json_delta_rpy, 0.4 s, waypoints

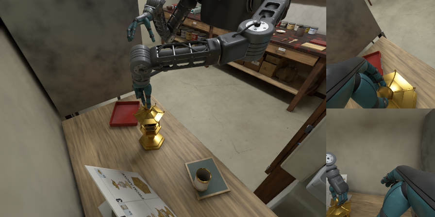R 488 -94 425, 25 60 -76, 96 -8 26, 96, tips 15 -12 123, 21 106 124, 4 106 125, -13 107 122. L 626 173 255, 5 27 -96, 19 94 27, 21, tips 14 -28 124, 24 -64 125, 6 -64 125, -10 -41 59. Camera 847 652 690, -40 -63 -66, -84 55 -2

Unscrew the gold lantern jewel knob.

{"right": {"position": {"x": -0.2, "y": 0.0, "z": 0.2}}, "left": {"position": {"x": 2.5, "y": -0.2, "z": 0.9}, "rotation": {"roll": -0.5, "pitch": -0.7, "yaw": 51.1}, "grip": 0.07, "thumb": {"thumb_x": 2.3, "thumb_y": -13.7, "thumb_z": -3.6}, "index": {"index_x": -1.1, "index_y": 6.1, "index_z": -1.6}, "middle": {"middle_x": 0.4, "middle_y": 4.9, "middle_z": -2.2}, "ring": {"ring_x": 0.0, "ring_y": -1.8, "ring_z": -3.2}}}
